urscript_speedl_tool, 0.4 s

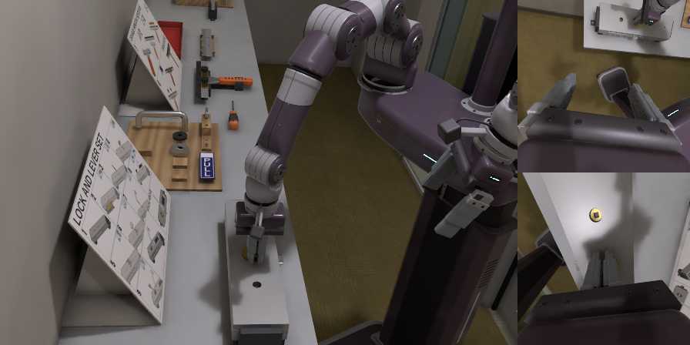R 59 785 853, -1 100 -1, -100 -1 -9, 8. L 326 498 683, -33 93 13, 3 -13 99, 94. Base. Camera 879, 5 56 83, 100 -8 0

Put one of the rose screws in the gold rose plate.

speedl(in_tool([0.000, 0.000, 0.005, 0.00, 0.00, 0.00]), a=5) # right
rq_move(254) # right
speedl(in_tool([0.000, 0.000, 0.000, 0.00, 0.00, 0.00]), a=5) # left
rq_move(0) # left
set_base([0.000, 0.000, 0.000])
